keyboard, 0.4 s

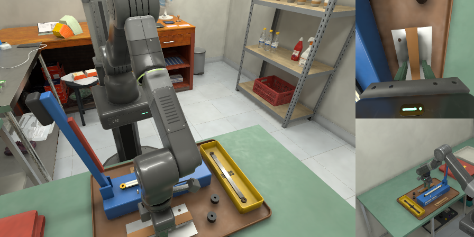R -49 550 265, 0 100 0, 36 0 -93, 39. Base. Camera 573, 0 59 80, 100 1 0

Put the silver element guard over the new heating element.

> a1 f1 x19
